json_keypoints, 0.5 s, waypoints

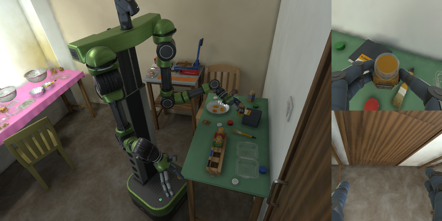R 525 -299 241, 69 -13 -72, 27 -87 41, 126, tips 0 -75 146, 12 74 147, -12 74 147. L 490 460 176, 62 44 -64, 57 -82 -1, 37, tips 0 26 144, 12 -28 147, -12 -28 147. Base. Camera 918 -687 1091, -57 56 -61, 76 64 -11
{"right": {"points": [442.3, -284.1, 327.3, 504.7, -235.7, 211.1, 544.3, -362.8, 271.4], "thumb": [0.0, -74.8, 145.6], "index": [11.5, 73.7, 146.7], "middle": [-11.5, 73.7, 146.7]}, "left": {"points": [414.7, 406.3, 253.6, 505.9, 436.4, 176.1, 473.3, 482.7, 176.5], "thumb": [0.0, 26.0, 144.5], "index": [11.5, -27.7, 146.6], "middle": [-11.5, -27.6, 146.7]}, "base": [0.0, 0.0, 0.000]}

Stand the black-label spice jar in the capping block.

{"right": {"points": [442.2, -284.3, 327.3, 504.6, -235.9, 211.1, 544.2, -363.0, 271.3], "index": [11.5, 73.6, 146.8], "middle": [-11.5, 73.6, 146.8]}, "left": {"points": [459.6, 214.3, 251.8, 550.5, 239.0, 174.7, 530.8, 275.8, 174.5], "thumb": [0.0, 1.0, 135.5], "index": [11.5, -4.7, 138.7], "middle": [-11.5, -4.5, 139.0]}}
